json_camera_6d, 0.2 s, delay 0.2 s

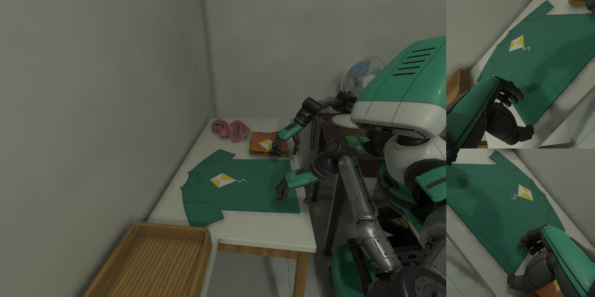R 279 22 961, 9 87 48, -98 16 -9, 52, tips 15 14 124, 21 81 126, 4 82 125, -12 81 122, -27 82 111. L 237 161 721, 8 88 47, 90 14 -41, 51, tips 15 -15 124, 21 -80 126, 4 -81 125, -12 -81 122, -26 -82 111. Base. Camera 553, -9 -87 -48
{"right": {"position": [0.279, 0.022, 0.961], "rotation": [0.157, 0.463, -0.872, -0.983, 0.156, -0.094], "gripper": 0.052, "thumb": [0.015, 0.014, 0.124], "index": [0.021, 0.081, 0.126], "middle": [0.004, 0.082, 0.125], "ring": [-0.012, 0.081, 0.122], "little": [-0.027, 0.082, 0.111]}, "left": {"position": [0.237, 0.161, 0.721], "rotation": [0.422, -0.462, 0.780, 0.903, 0.137, -0.408], "gripper": 0.051, "thumb": [0.015, -0.015, 0.124], "index": [0.021, -0.080, 0.126], "middle": [0.004, -0.081, 0.125], "ring": [-0.012, -0.081, 0.122], "little": [-0.026, -0.082, 0.111]}, "base": [0.000, 0.000, 0.000]}

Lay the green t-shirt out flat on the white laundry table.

{"right": {"position": [0.280, 0.034, 0.969], "rotation": [0.170, 0.462, -0.871, -0.982, 0.156, -0.109], "gripper": 0.052, "thumb": [0.015, 0.013, 0.124], "index": [0.021, 0.079, 0.126], "middle": [0.004, 0.080, 0.125], "ring": [-0.012, 0.082, 0.122], "little": [-0.027, 0.083, 0.109]}, "left": {"position": [0.241, 0.170, 0.727], "rotation": [0.433, -0.462, 0.774, 0.898, 0.141, -0.418], "gripper": 0.052, "thumb": [0.015, -0.013, 0.124], "index": [0.021, -0.080, 0.125], "middle": [0.004, -0.080, 0.125], "ring": [-0.012, -0.081, 0.122], "little": [-0.027, -0.083, 0.109]}, "base": [0.000, 0.000, 0.000]}
